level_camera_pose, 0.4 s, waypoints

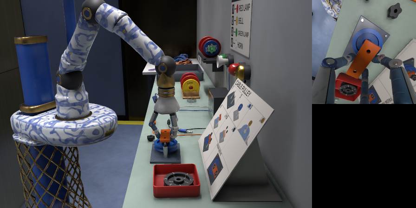R 29 411 1027, 0 100 0, 100 0 -5, 40, tips 0 -32 147, 21 16 145, -21 16 145. Base. Camera 1345, -1 27 96, 100 3 0
R507603507500600500600500495040t500500500i500500500m500500500 B500500500

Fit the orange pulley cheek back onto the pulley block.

R507603507500600500600500496025t500510497i496495498m503495499
